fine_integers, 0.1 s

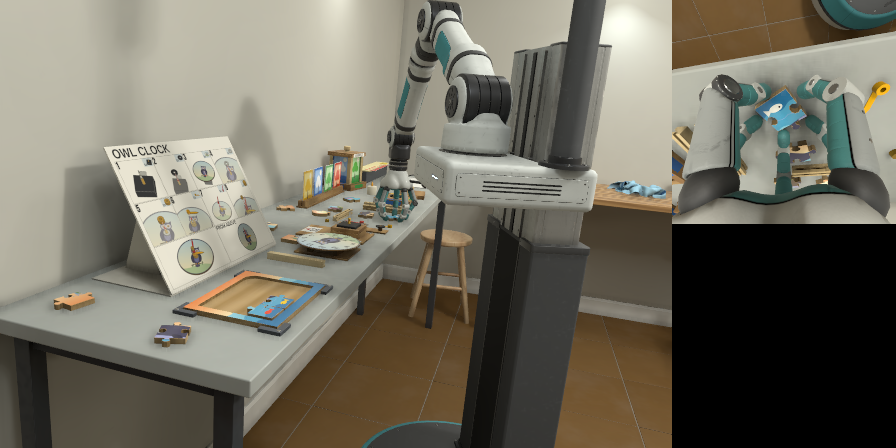R 134 -547 15, 0 1 -100, 99 11 0, 59, tips 0 -37 146, 36 -12 147, 22 31 146, -22 30 146, -36 -11 147. Base. Camera 403 1184 388, -5 -97 -23, -100 3 6
13444,-54727,1515,-20968,-23351,-81,5917,0,-3734,14620,3597,-1169,14685,2196,3082,14641,-2244,3014,14630,-3618,-1130,14655,0,0,0

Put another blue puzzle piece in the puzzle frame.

13446,-54815,1527,-20969,-23350,-80,5791,0,-3634,14620,3397,-1069,14685,2196,2982,14641,-2144,2914,14630,-3418,-1130,14655,-19,5,-1
